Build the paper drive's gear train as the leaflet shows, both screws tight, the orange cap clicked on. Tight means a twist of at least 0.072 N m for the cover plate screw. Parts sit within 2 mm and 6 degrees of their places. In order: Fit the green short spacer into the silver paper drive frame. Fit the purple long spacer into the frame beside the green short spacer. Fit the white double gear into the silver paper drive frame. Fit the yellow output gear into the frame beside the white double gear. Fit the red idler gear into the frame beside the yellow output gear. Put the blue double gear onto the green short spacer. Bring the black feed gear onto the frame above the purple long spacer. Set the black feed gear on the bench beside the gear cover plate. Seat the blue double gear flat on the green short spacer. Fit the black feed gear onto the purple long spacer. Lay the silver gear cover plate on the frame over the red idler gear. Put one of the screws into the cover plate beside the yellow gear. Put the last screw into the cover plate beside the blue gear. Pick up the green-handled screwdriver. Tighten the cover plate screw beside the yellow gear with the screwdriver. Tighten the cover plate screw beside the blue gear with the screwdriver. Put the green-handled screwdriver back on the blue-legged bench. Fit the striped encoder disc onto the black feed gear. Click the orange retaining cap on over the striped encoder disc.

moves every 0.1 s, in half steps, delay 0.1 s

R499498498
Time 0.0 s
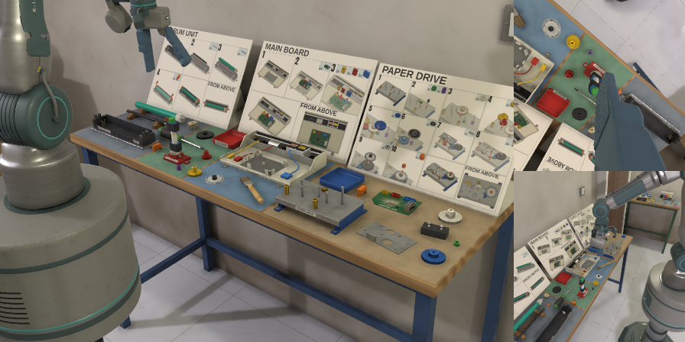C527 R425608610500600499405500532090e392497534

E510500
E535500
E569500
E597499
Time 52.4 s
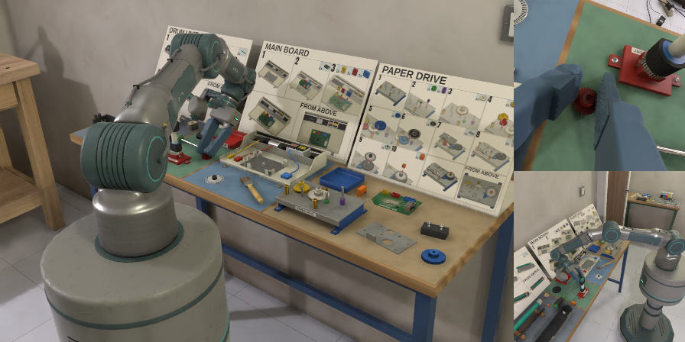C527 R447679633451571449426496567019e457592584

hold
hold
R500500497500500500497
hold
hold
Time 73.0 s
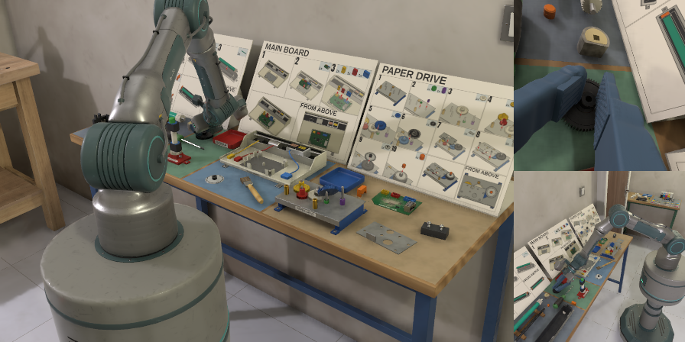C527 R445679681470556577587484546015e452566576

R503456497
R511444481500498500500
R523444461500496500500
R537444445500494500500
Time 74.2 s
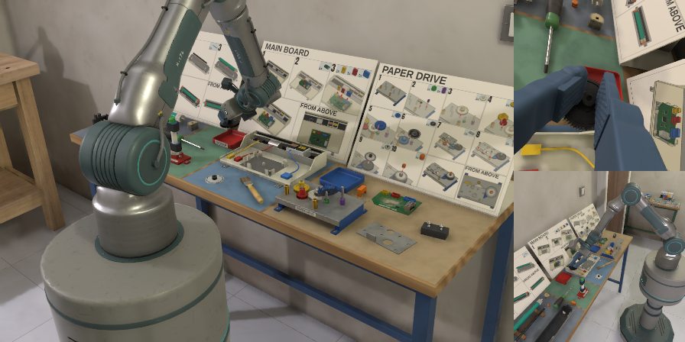C527 R469657645459556572580484558014e468542553

R558500411498490501500
R559498411499488498500
R559498411499488498500
R558500412500490500500
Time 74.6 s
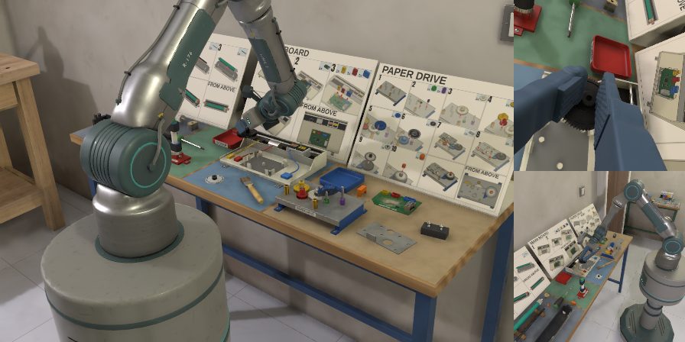C527 R482657626454557568575484564014e478540544

R559500412500490500500
R558500412500490500500
R558500412499488498500
R557500412497488499500
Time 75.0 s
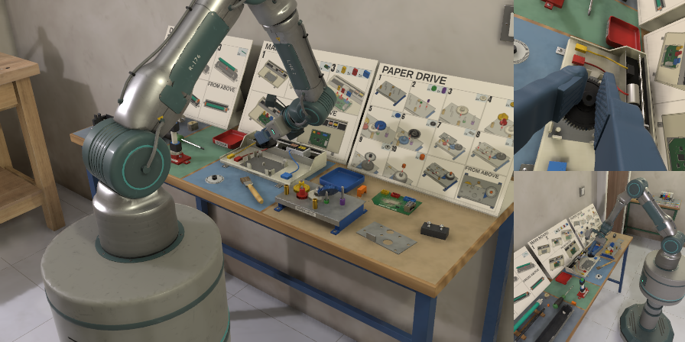C527 R495657607449556565571484569014e488539534

R558500412498490501500
R559498413500490500500
R558498413500490500500
R557494413499488498500
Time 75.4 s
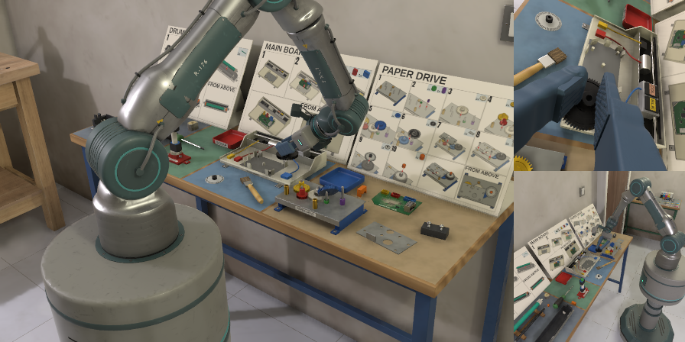C527 R508656588444556561566484574014e497541524

R557492412499488498500
R558490412500490500500
R558488412500490500500
R558486411500490500500
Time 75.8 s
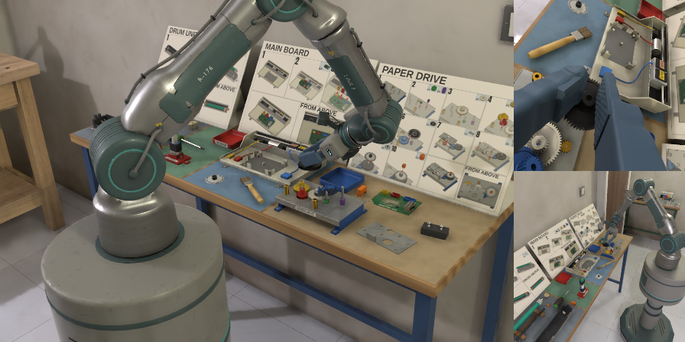C527 R519655572441556557560484578014e504543514

R556486414500490500500
R552492422500490500500
R542500434497490499500
R525514458
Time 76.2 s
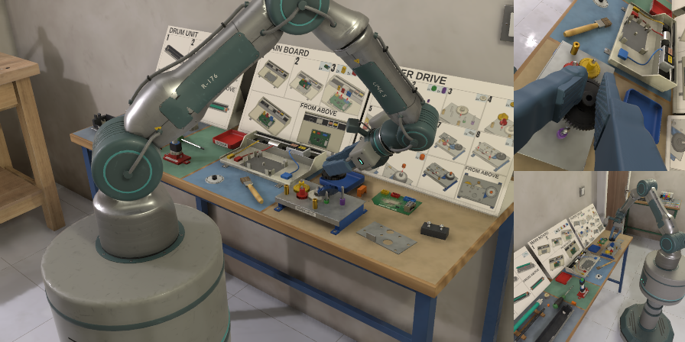C527 R532653554437556553555484582014e510547505

R510522481500498500500
R500518494
hold
hold
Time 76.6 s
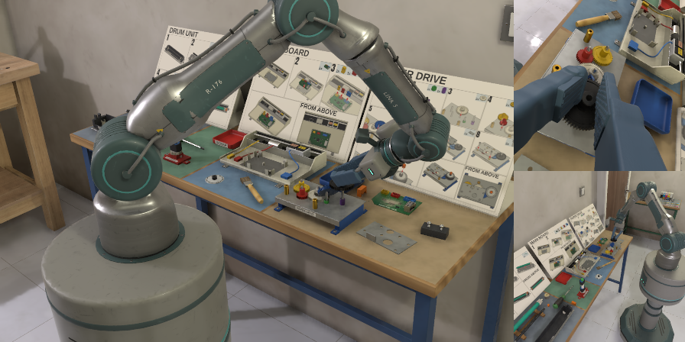C527 R535657548435556551553485584014e514551503

hold
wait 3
R496496501
hold
hold
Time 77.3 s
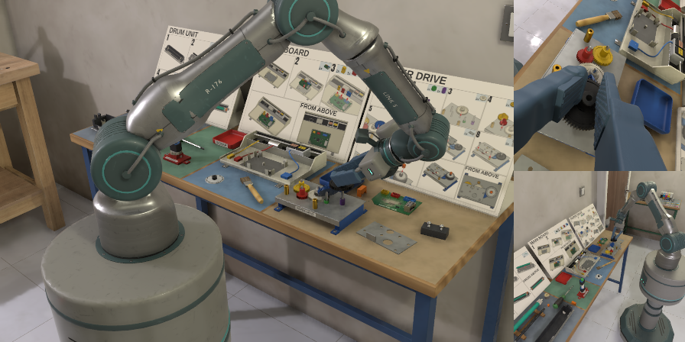C527 R535657548435556551553485584014e513551503

hold
R500504500
R501514502498500501500
R500522500
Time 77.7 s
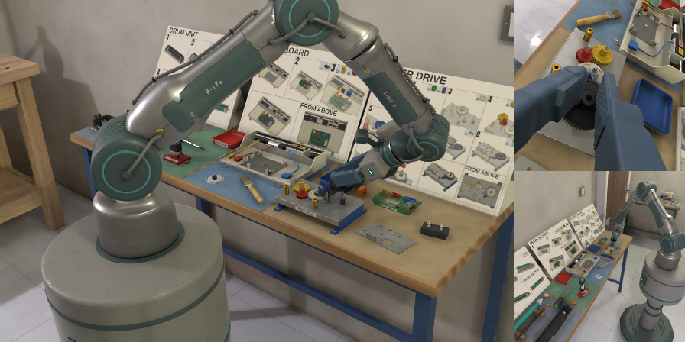C527 R535658548435556551553485584014e514551503

R500532500
R499546498499500498500
R500558500
R500562500
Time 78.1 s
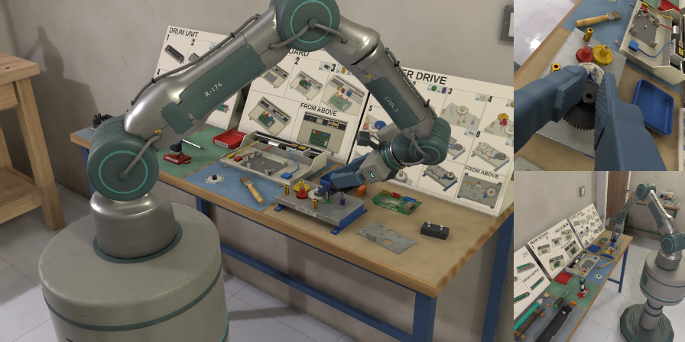C527 R535658548434555551553485584014e516554503

R503502503500500500500
hold
R501502502
hold
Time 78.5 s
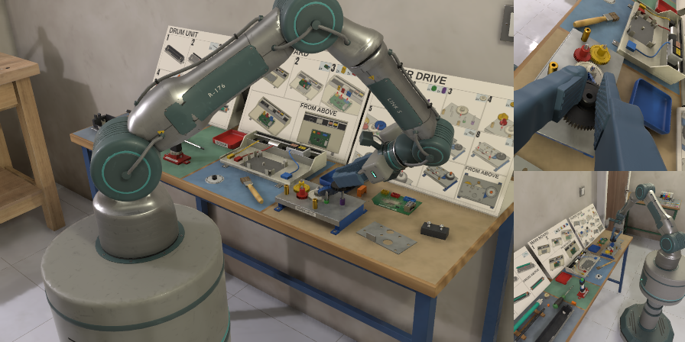C527 R537658549433553552553485584014e516555503

R495504498499500498500
R495500498
hold
R496498499500500500510
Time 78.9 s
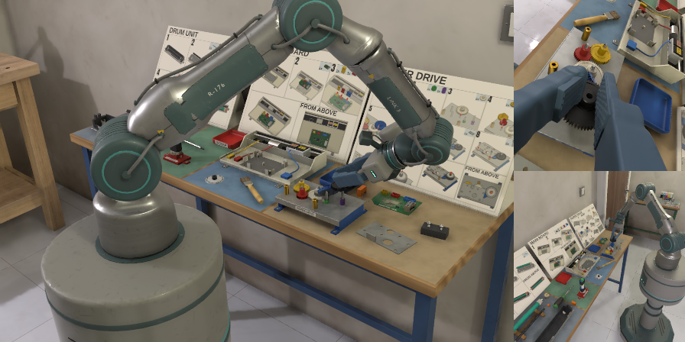C527 R537658549434554552553485584014e516554503

R496498499500500500504
hold
hold
R497498499
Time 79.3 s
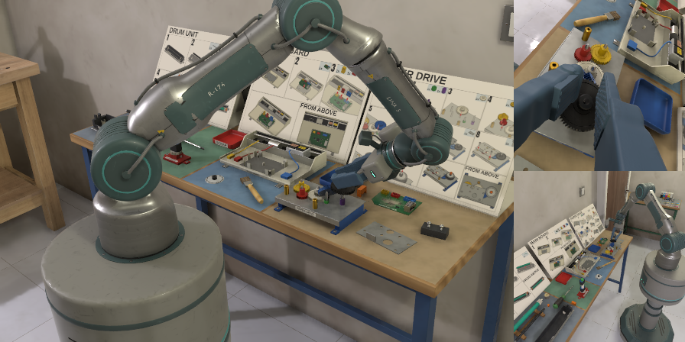C527 R536658549434554552553485584018e515554503

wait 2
R497500499499500496500
R497502499498500494500
R495504498
R495504498501500497500
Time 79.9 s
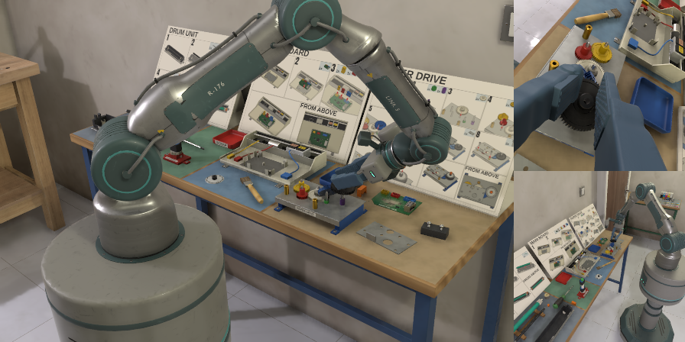C527 R536659549434555551553485584018e515553503

R497502497
R497500497499500498500
hold
R497500497500500500492
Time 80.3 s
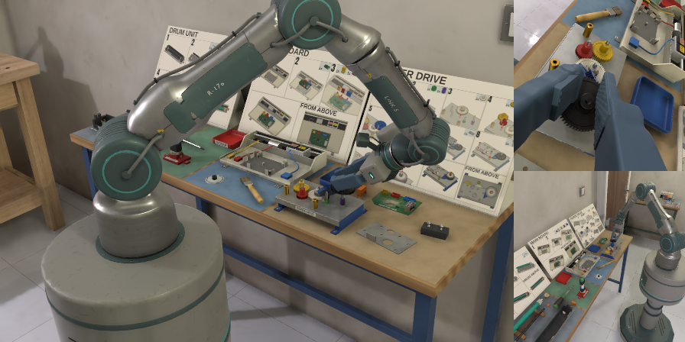C527 R536659549435556552552484584018e515553503

hold
hold
hold
hold
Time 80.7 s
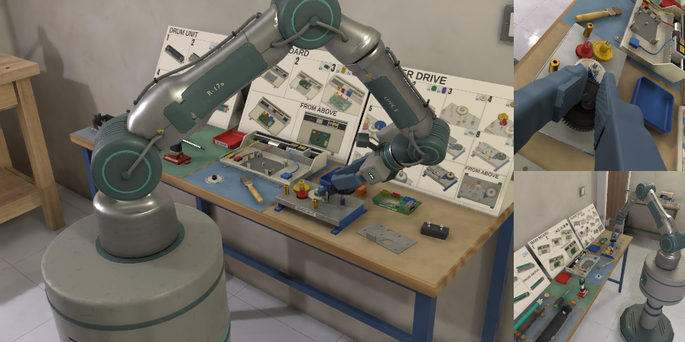C527 R536660549435556552552484584014e515553503

hold
R497492497
R497486497
R497480499
R497480499
R497478499
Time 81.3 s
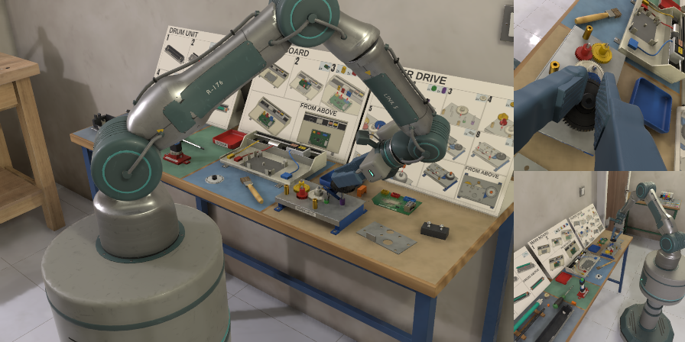C527 R536657549435556551552484584014e514551503

R497476499
R497482499
hold
hold
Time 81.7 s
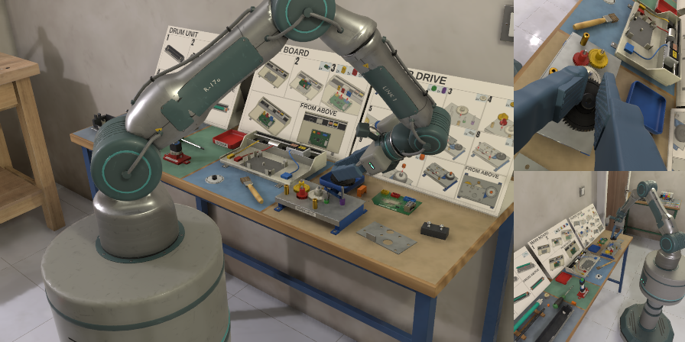C527 R536654548435557551552484584014e512549503

hold
R514494480500506500500
R533492461500512500500
R551492441500518500500
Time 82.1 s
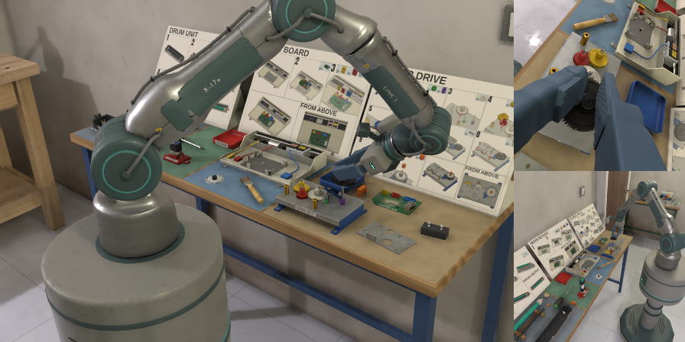C527 R537653547436556552554484583014e513549501

R562496428500522500500
R570496421499526498500
R570500421499526498500
R565514424500524500500
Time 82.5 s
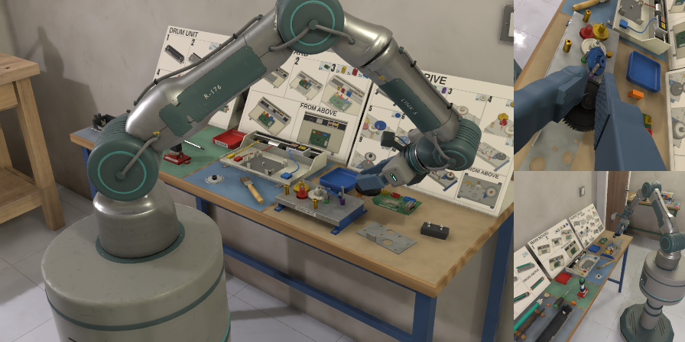C527 R549653535444556560564484575014e516552490

R563530427500524500500
R560548432500522500500
R557558436499522498500
R556562439499522498500
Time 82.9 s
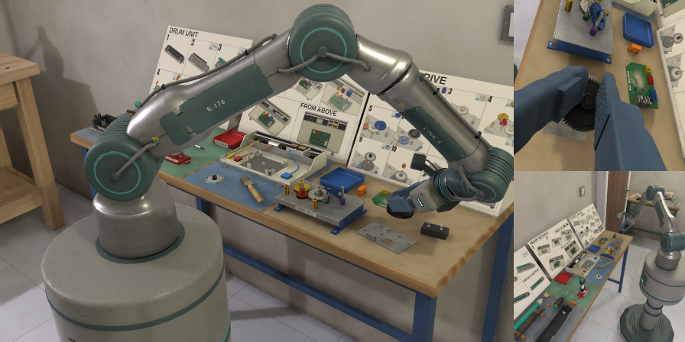C527 R565659517457556571578484560014e521561478

R553560439499520499500
R540556452500516497500
R526548470500510497500
R512536487499506499500
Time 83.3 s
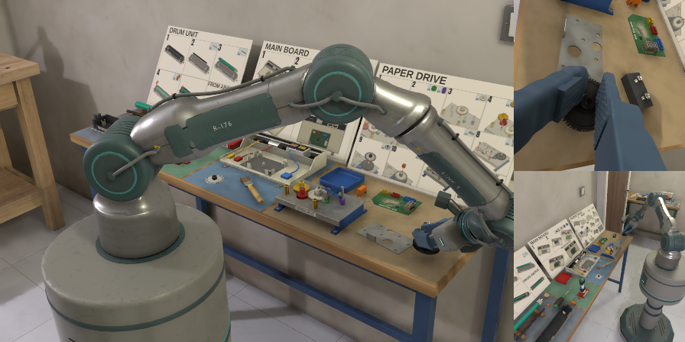C527 R577672504468556576586484548014e526575469

R501524496
R497510500500500500500
R497502500
hold
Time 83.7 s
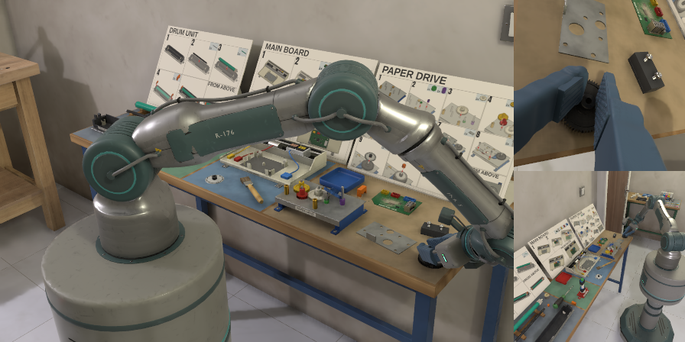C527 R579678502470557577587484546014e528580468

hold
R497498500500500500510
R497498500500500500506
hold
hold
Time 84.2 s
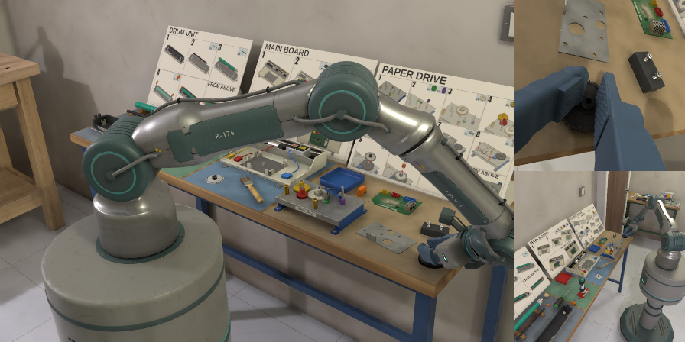C527 R579679502469557577587484546014e528580468

R497498497
hold
hold
hold
R499476502
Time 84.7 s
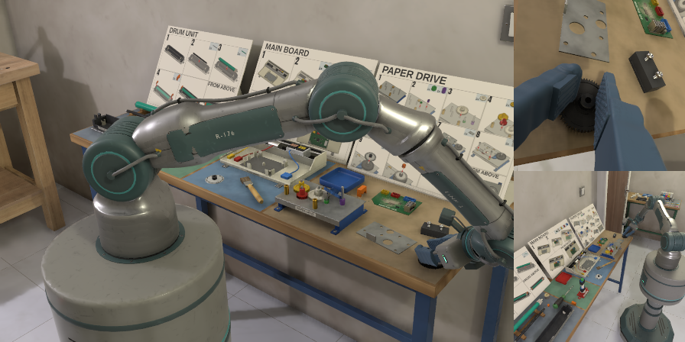C527 R579679502469557577587484547019e528580467

R498454506498500499505
R485442524492504503500
R469440545485510508513
R460438563480514509500
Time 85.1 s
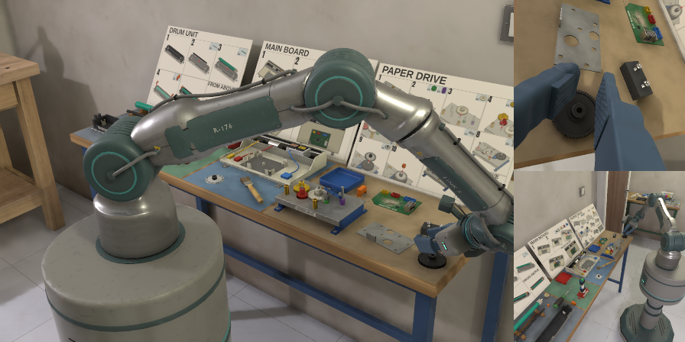C527 R578671505470558575588486546024e525573470

R453442572475516512503
R448458578473516515500
R446474583473518516500
R445488586472518518500
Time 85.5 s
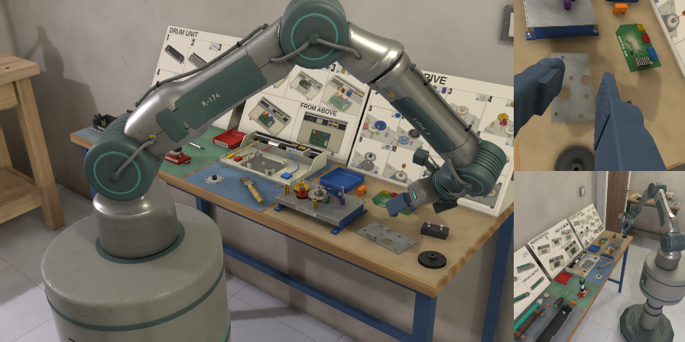C527 R568660520472569567593502536035e516552481

R443494588474518520500
R440498590474518519500
R440498588475520521500
R442502585477520523500
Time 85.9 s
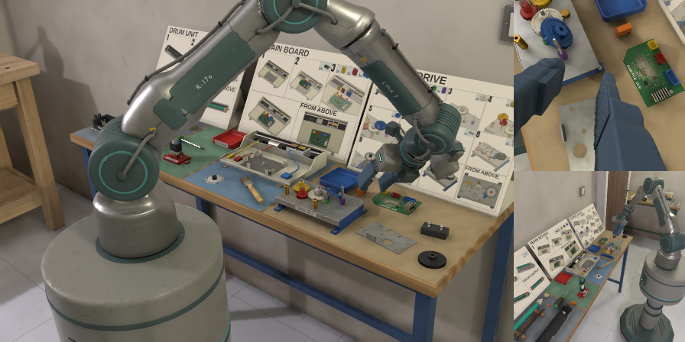C527 R556660540471578556596522520035e508542496

R448508579480518522500
R459514560485512515500
R473516536491508509500
R485510517497504507500
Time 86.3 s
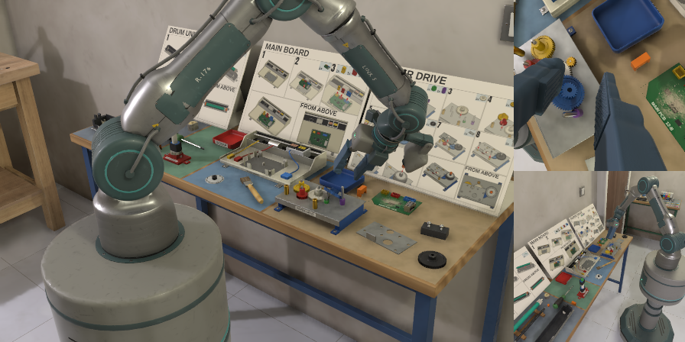C527 R545662557465581547593538503035e504541508

R493504507
R496498503500500500500
hold
hold
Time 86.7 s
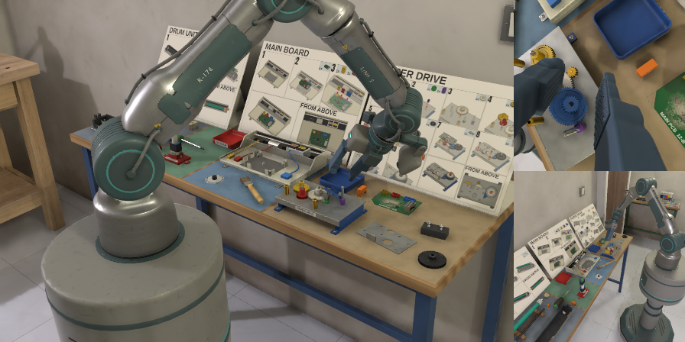C527 R544664560464581547591541501035e505542510

R498498498500500500500
hold
R498498498
R495500497500500500493
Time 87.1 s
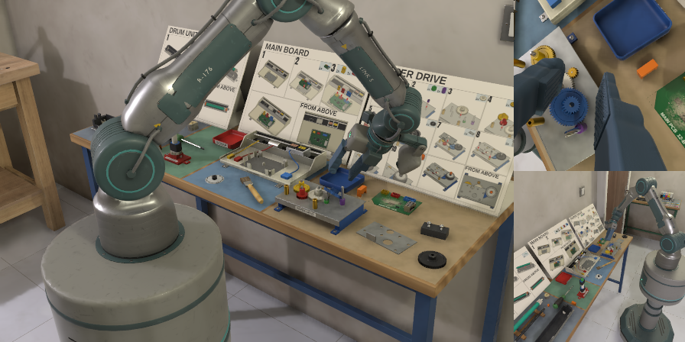C527 R544664560464581546591541501035e505542510

R488508492
R481518488500502502488
R479520488
R479520488500502502500
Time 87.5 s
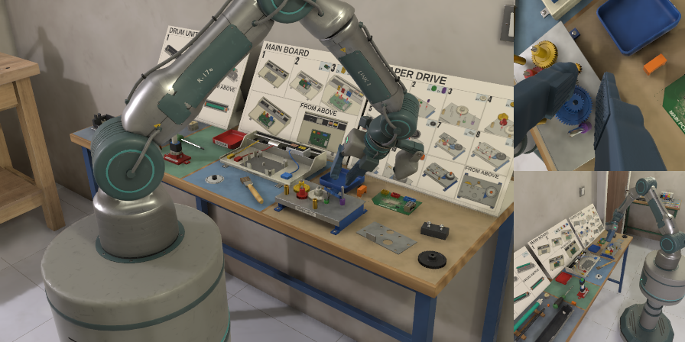C527 R541667558463580547591542500023e505543510

R481516490
R484512491
R484508493
R487504495
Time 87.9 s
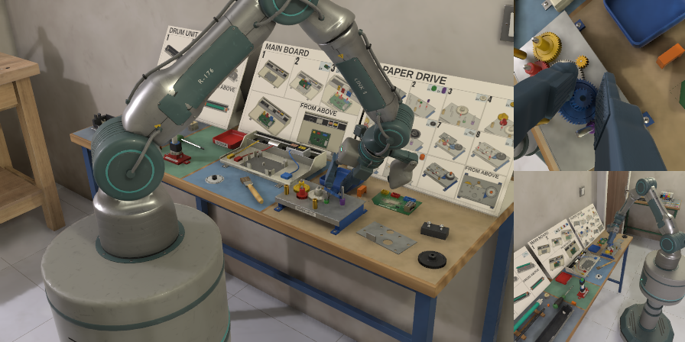C527 R538670556463580547591542499023e506543509

hold
hold
R495500497500500500490
R495500497500500500490
R495500497500500500490
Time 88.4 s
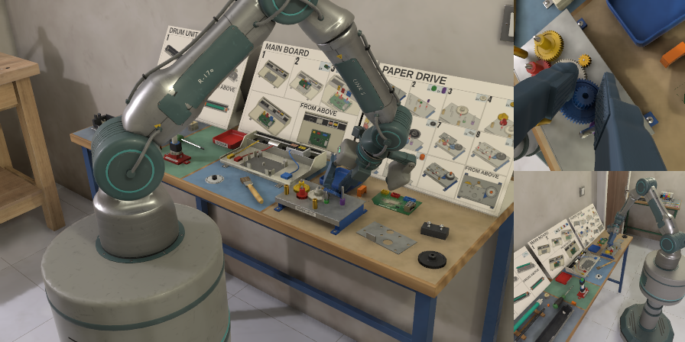C527 R537671556463580547591542499023e506543509

hold
hold
hold
R496490499
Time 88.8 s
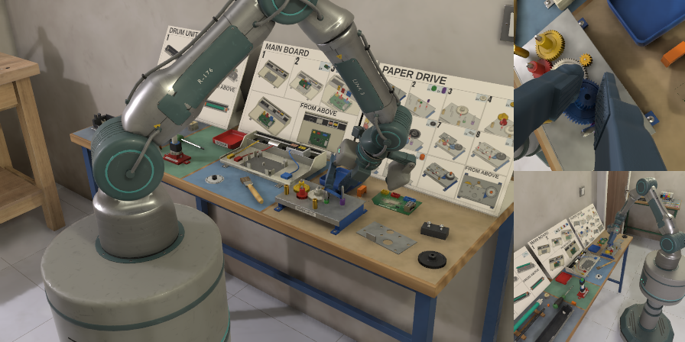C527 R537671556463580548591542499018e506543509

R496476499498500500506
R498458500
R498450499500496500500
R495456497503480497500
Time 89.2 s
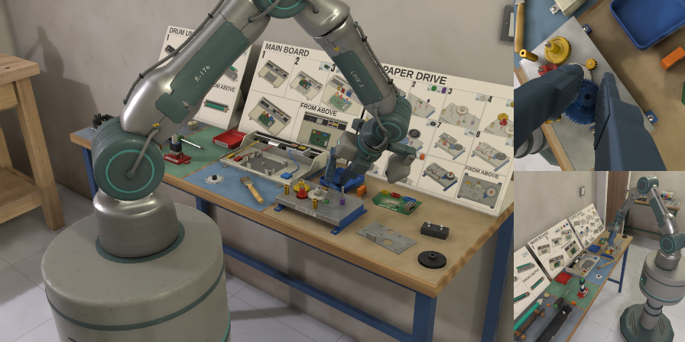C527 R537665556463580547591542499018e503540508

R491466496505464497500
R489472494507450495500
R489474493510440493500
R488476492508438492500
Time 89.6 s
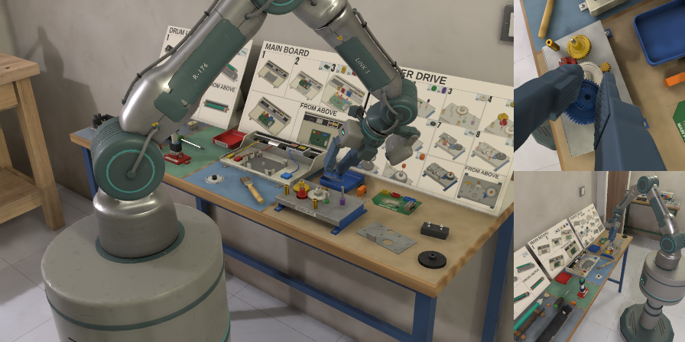C527 R535658555453580538588538528018e501539509

R489480490509438493500
R488484490510438495500
R489490491510438498500
R489494491510438499500
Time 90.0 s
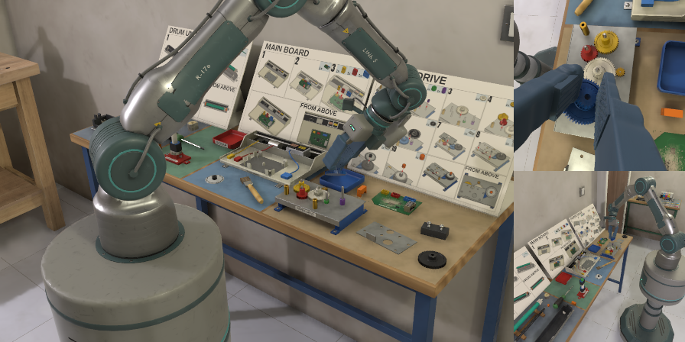C527 R534654553443580519566531568018e502541514

R490498490510438500500
R490498490511438500500
R493498490511438502500
R492496490511438503500
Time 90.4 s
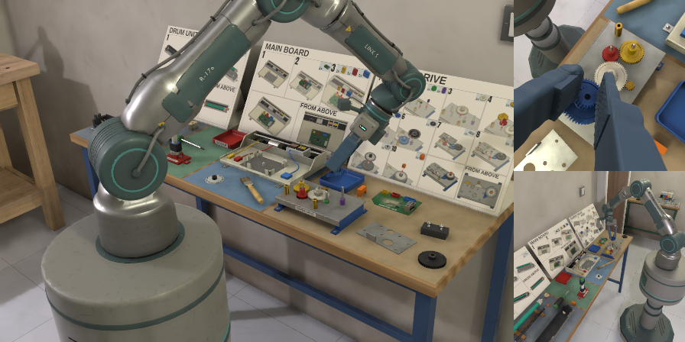C527 R532654551439579497527524593018e503545520

R492496490510438505500
R491498490508438506500
R493498489507438507500
R494498490508438508500
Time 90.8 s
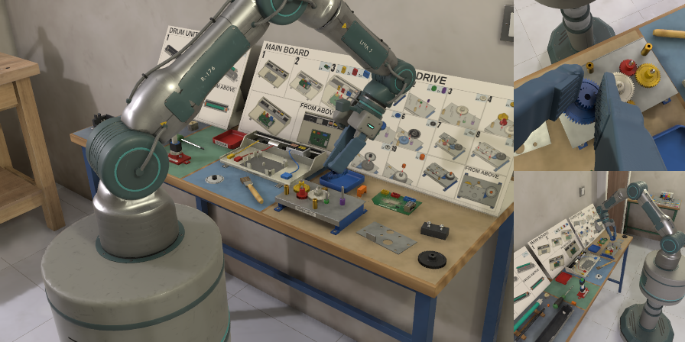C527 R531654549441578478486517597018e502547526

R496496489507438509500
R495496490504438509500
R493498490502438510500
R495498490504438509500
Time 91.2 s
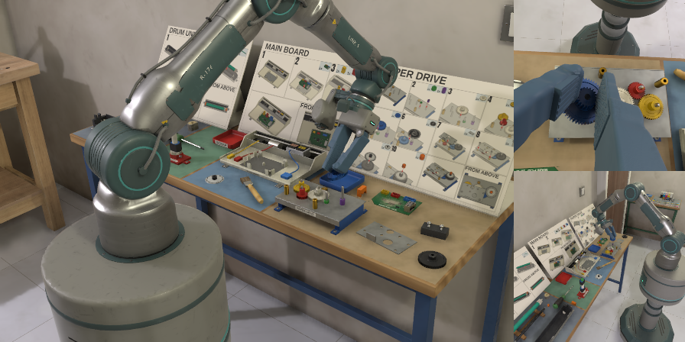C527 R531654547454575453437509577018e499548533

R498496490502438510500
R497496491500438511500
R498496494498438511500
R499496494497438511500
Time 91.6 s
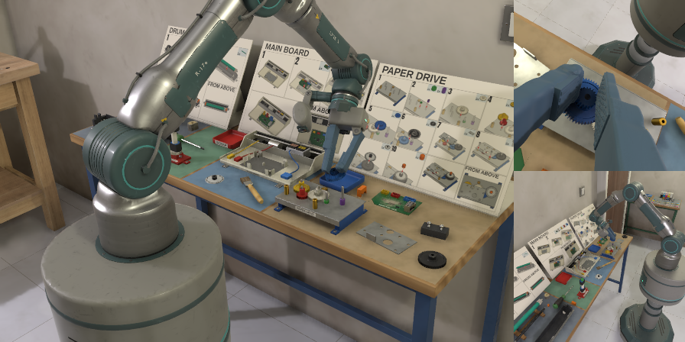C527 R530654545474573437408501540018e493546538

R497496492495438510500
R496496493494438510500
R498496494493440509500
R500496496493440508500
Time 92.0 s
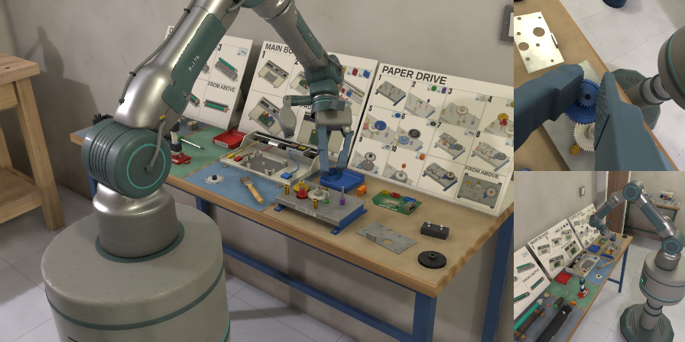C527 R531654544497570428400494499018e485542542

R501498496493438507500
R499500496492438506500
R499506497490438506500
R498514499489442505500
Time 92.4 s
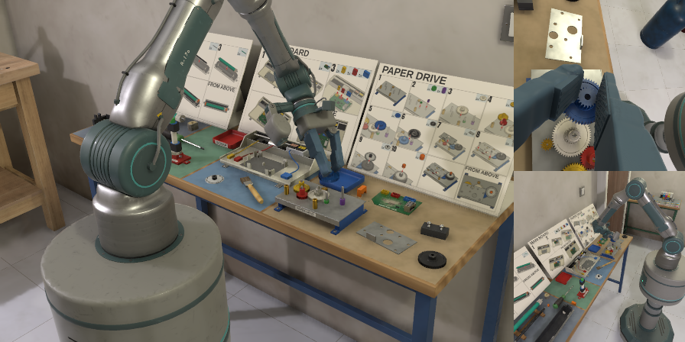C527 R531654543530566431415486449018e476537542

R497520500492450503500
R497526500496470501500
R497530499498488501500
R499520498
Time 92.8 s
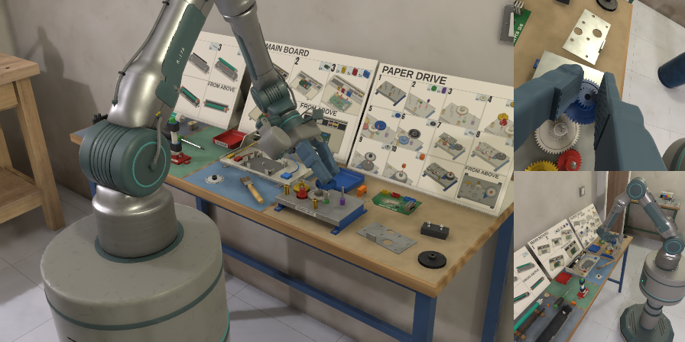C527 R531660543549563440434481427018e472536544

R499506498
hold
hold
R496498497499502494500
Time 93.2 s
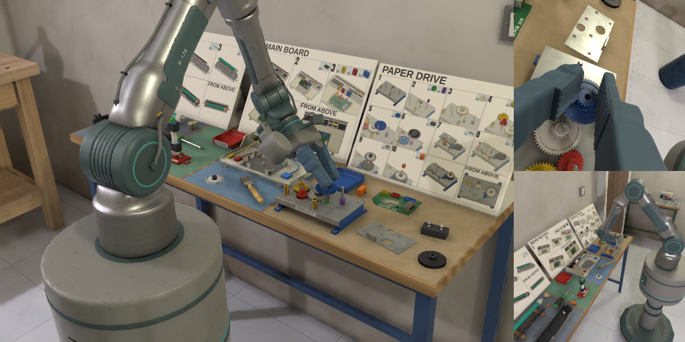C527 R531662543549563440435481427018e473538545

R496498497497502490500
R497500499496500493500
R498502497
R498506497
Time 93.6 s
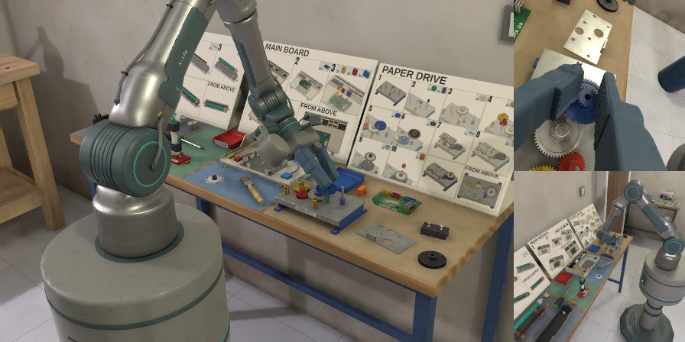C527 R531662543551560438433482427018e473539547

R496508498
R497504499
hold
hold
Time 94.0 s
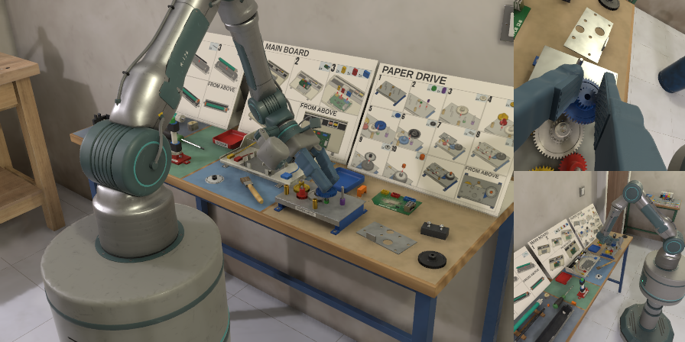C527 R531664543552559438433482427018e473540548

hold
R496506498
R496514498
R497518499
R499518498
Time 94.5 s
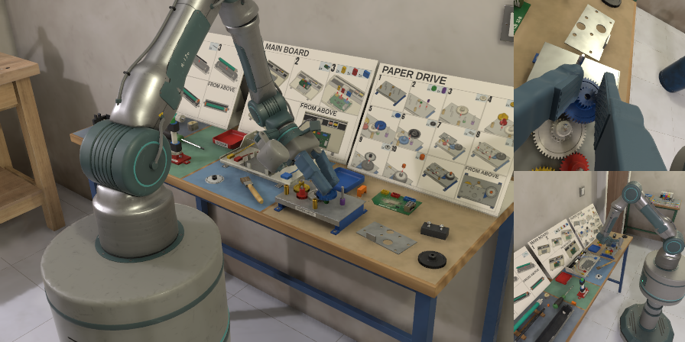C527 R531666543552559438433482428018e474541549

hold
hold
R496498498
hold
R498498497500500500510
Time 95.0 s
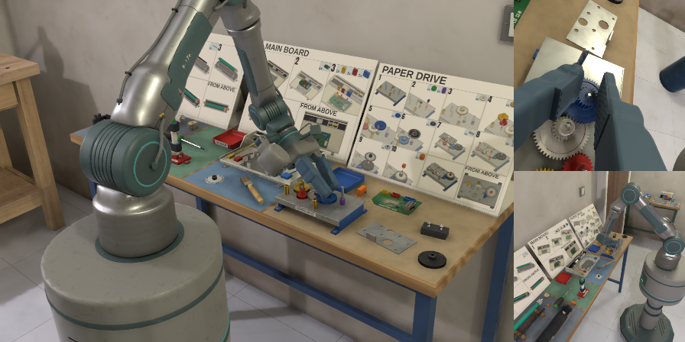C527 R531668543552560438434482427018e475543550

R498498497500500500505
hold
hold
hold
